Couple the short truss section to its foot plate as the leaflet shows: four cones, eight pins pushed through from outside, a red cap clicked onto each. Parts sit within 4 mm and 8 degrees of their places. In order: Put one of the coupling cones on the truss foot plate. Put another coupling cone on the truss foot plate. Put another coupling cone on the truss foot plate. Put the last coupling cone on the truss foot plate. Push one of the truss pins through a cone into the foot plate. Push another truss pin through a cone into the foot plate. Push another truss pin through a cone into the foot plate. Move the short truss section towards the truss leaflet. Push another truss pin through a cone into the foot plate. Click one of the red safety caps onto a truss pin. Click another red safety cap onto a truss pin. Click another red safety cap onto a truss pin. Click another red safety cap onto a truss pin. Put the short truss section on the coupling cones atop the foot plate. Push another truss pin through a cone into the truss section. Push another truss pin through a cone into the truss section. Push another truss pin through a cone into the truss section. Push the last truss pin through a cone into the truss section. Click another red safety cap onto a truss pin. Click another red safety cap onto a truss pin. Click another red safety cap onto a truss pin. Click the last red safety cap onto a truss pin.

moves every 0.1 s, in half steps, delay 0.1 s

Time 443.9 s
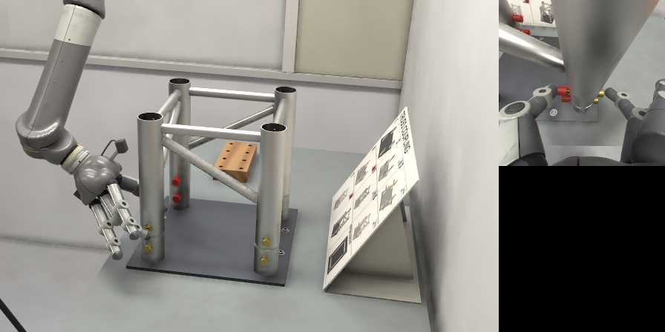C524 R453667557579560486484499401082t500446676i530625657m500552678r470623658e414541616

Rt500508499i500494506m500484498r500497502
Rt500517498i500493506m500471495r500495504
Rt500522497i500492506m500467493r500494505
Rt500526496i500492506m500465492r500495504
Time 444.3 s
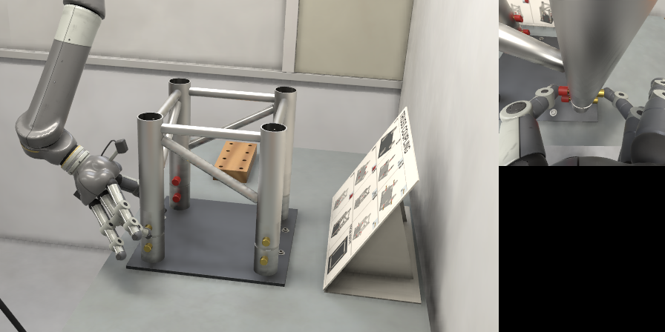C524 R453667557579560486484499401077t500448676i530619662m500548678r470615665e414541616

Rt500524496i500492506m500468493r500496503
Rt500521497i500492505m500471494r500496503
Rt500519497i500492505m500473495
Rt500517498i500492505m500476496r500497502
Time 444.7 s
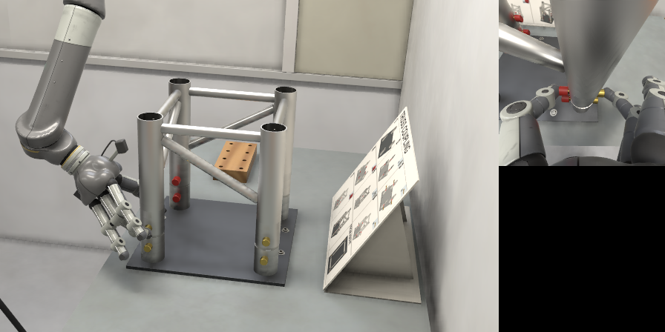C524 R453667557579560487484499401076t500449676i530609669m500548678r470610669e414541616

Ri500492505m500477496
Rt500516498i500492504
Ri500495502
Ri500497501
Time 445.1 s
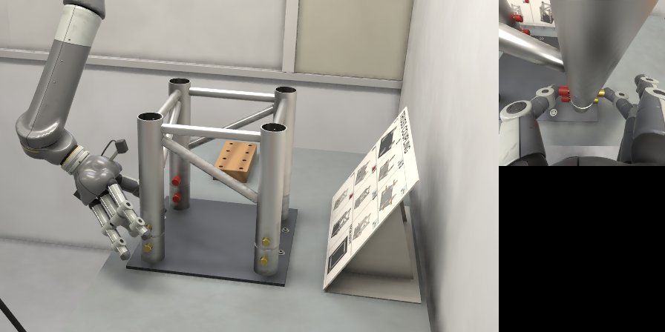C524 R453667557579560487484499401077t500449676i530599675m500549678r470608671e414541616

Ri500496501
hold
Ri500498501m500477496
R497500501
Rt500510499m500485498
Rt500502500m500496500
R497500501t500499500m500501500
Rt500497500m500502500
Rt500497500m500503500
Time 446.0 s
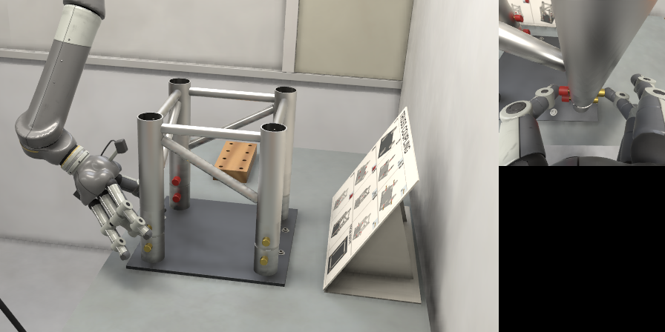C524 R453667557579560487484499401080t500447676i530595676m500551678r470608671e414541616

Rt500495500i500504498m500505500r500502499
Rt500493500i500516491m500507500r500509493
Ri500517491m500505500r500508494
Rt500496500i500516490
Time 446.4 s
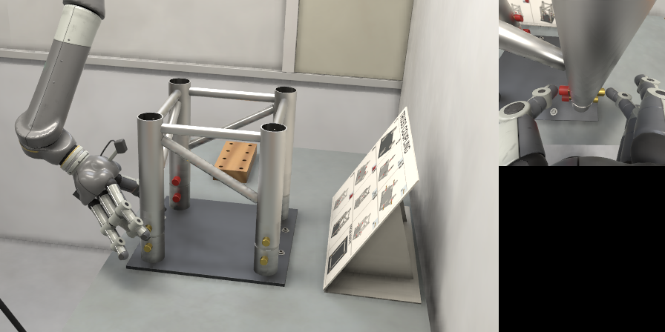C524 R453667557579560486484499401091t500442676i530604671m500557678r470611668e414541616

Ri500514490r500513489
Ri500512491r500512490
Ri500509493
hold
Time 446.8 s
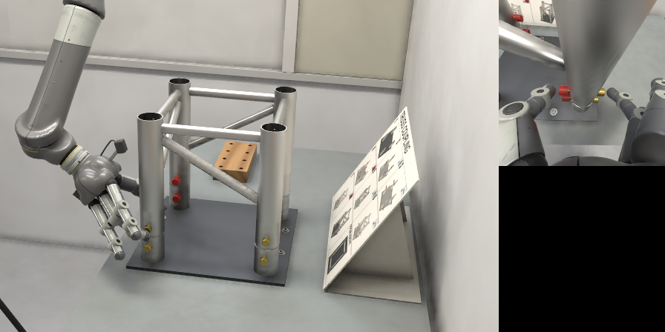C524 R453667557579560486484499401095t500439676i530622659m500558678r470619662e414541616

hold
R490492501i500501499r500505496
R478482502t500496500m500505500
R466474504t500487500m500513500r500503497
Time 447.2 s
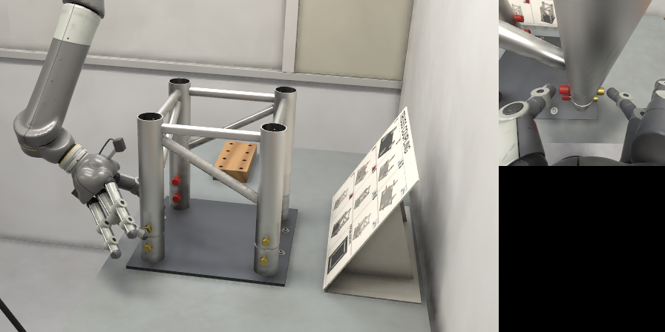C524 R451666558579560486484499401095t500439676i530624657m500558678r470623658e414541616

R460470503t500478500m500521500e496482507
R469478503t500485500m500518499
R478490502t500490499m500510499
R483496502t500494499
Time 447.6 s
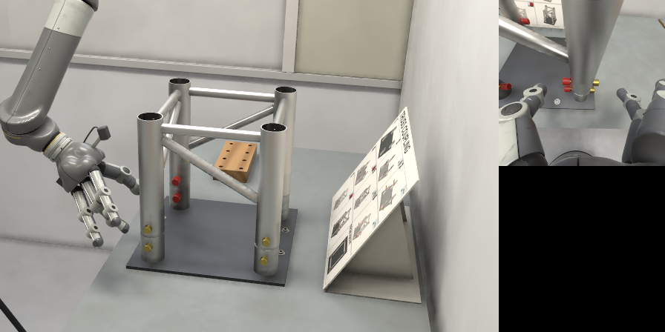C524 R444661558579560486484498401134t500422676i530625657m500579678r470625657e414537617

R483494502
R483494502t500497500
R485496503
R484496500
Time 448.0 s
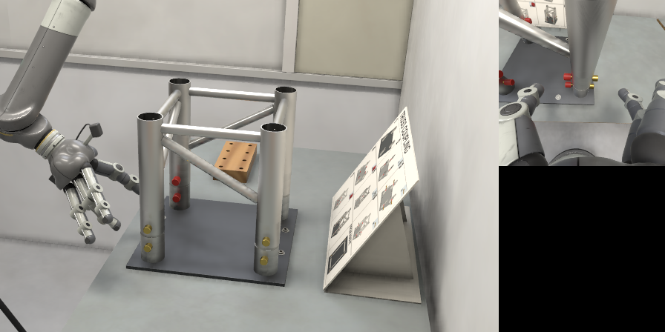C524 R440660559579560486484499401139t500417676i530625657m500580678r470625657e414536617

R481496501
R470496504e506500485
R460500506e514500467
R474500502e512500470
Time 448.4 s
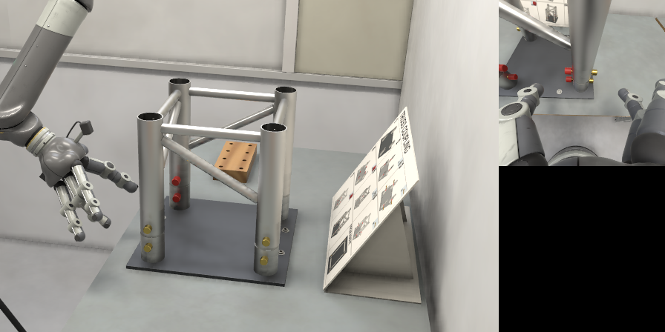C524 R434659559579560486484498401140t500417676i530625657m500580678r470625657e414536615

R493500501
hold
hold
hold
